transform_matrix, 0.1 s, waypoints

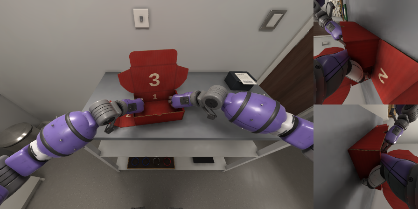R 574 -109 22, 74 1 -67, -11 99 -11, 4, tips 15 40 123, 20 59 124, 4 58 125, -12 58 121. L 554 113 22, 78 19 -59, -15 98 11, 0, tips 17 -40 124, 23 -53 125, 4 -51 124, -12 -49 120. Base. Head 0 48. Camera 178 0 442, 67 0 -74, 0 -100 0
right matrix: -0.662 -0.112 0.741 0.574 -0.161 0.987 0.006 -0.109 -0.732 -0.115 -0.672 0.022; gripper: 0.004; thumb: 0.015 0.040 0.123; index: 0.020 0.059 0.124; middle: 0.004 0.058 0.125; ring: -0.012 0.058 0.121
left matrix: -0.601 -0.151 0.785 0.554 -0.002 0.982 0.187 0.113 -0.799 0.111 -0.591 0.022; gripper: 0.000; thumb: 0.017 -0.040 0.124; index: 0.023 -0.053 0.125; middle: 0.004 -0.051 0.124; ring: -0.012 -0.049 0.120
base: 0.000 0.000 0.000
head: 0.000 0.839

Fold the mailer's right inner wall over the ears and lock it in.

right matrix: -0.633 -0.124 0.764 0.575 -0.187 0.982 0.004 -0.110 -0.751 -0.141 -0.645 0.015; gripper: 0.001; thumb: 0.019 0.064 0.111; index: 0.020 0.047 0.120; middle: 0.005 0.050 0.121; ring: -0.012 0.056 0.121
left matrix: -0.582 -0.156 0.798 0.552 -0.003 0.982 0.190 0.113 -0.813 0.108 -0.572 0.021; thumb: 0.017 -0.039 0.123; index: 0.022 -0.055 0.125; middle: 0.003 -0.053 0.124; ring: -0.012 -0.051 0.120
head: 0.003 0.836
